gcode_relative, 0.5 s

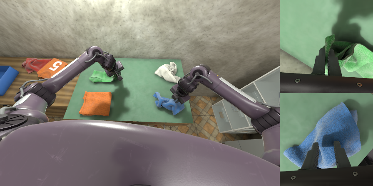R 443 -170 92, 8 0 -100, -75 -66 -6, 28. L 568 247 125, 40 0 -92, -58 78 -25, 5. Base. Head 10 62. Camera 120 12 727, 46 8 -88, 17 -99 0

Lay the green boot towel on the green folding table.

T1 G91 G1 X-0.1 Y-0.3 Z0.0
T2 G91 G1 X-2.9 Y-59.2 Z-43.8 A-3.8 B5.9 C11.1 S0.0
